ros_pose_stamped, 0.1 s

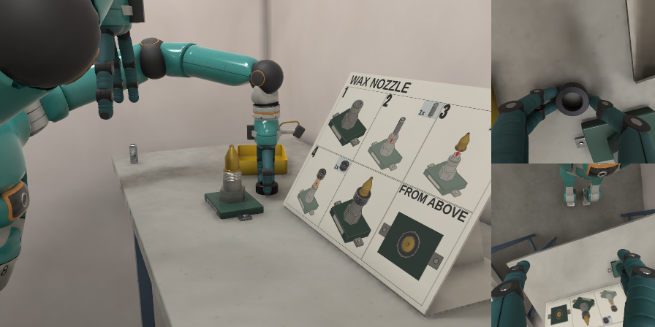R 361 -89 259, 0 0 -100, 0 100 0, 126, tips 0 -75 146, 12 74 147, -12 74 147. L 608 237 21, 0 0 -100, -8 -100 0, 46, tips 0 32 145, 12 -31 146, -12 -31 146. Base. Camera 491 -750 342, 7 96 -27, 100 -8 -2
right_pose: {position: {x: 0.3614, y: -0.0889, z: 0.2589}, orientation: {x: 0.001, y: 1.000, z: 0.001, w: 0.000}}
right_gripper: {position: 0.1261}
right_thumb: {thumb_x: 0.0000, thumb_y: -0.0749, thumb_z: 0.1456}
right_index: {index_x: 0.0115, index_y: 0.0736, index_z: 0.1467}
right_middle: {middle_x: -0.0115, middle_y: 0.0736, middle_z: 0.1467}
left_pose: {position: {x: 0.6084, y: 0.2373, z: 0.0209}, orientation: {x: -0.999, y: 0.040, z: 0.001, w: 0.002}}
left_gripper: {position: 0.0461}
left_thumb: {thumb_x: 0.0000, thumb_y: 0.0322, thumb_z: 0.1452}
left_index: {index_x: 0.0115, index_y: -0.0310, index_z: 0.1463}
left_middle: {middle_x: -0.0115, middle_y: -0.0309, middle_z: 0.1465}
base: {forward: 0.0000, left: 0.0000, turn_left: 0.000}

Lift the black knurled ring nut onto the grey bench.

right_pose: {position: {x: 0.3614, y: -0.0890, z: 0.2590}, orientation: {x: 0.001, y: 1.000, z: 0.001, w: 0.000}}
left_pose: {position: {x: 0.6084, y: 0.2373, z: 0.0296}, orientation: {x: -0.999, y: 0.045, z: 0.001, w: 0.002}}
left_gripper: {position: 0.0543}
left_thumb: {thumb_x: 0.0000, thumb_y: 0.0360, thumb_z: 0.1452}
left_index: {index_x: 0.0115, index_y: -0.0342, index_z: 0.1463}
left_middle: {middle_x: -0.0115, middle_y: -0.0346, middle_z: 0.1465}
base: {forward: -0.0001, left: 0.0000, turn_left: 0.000}
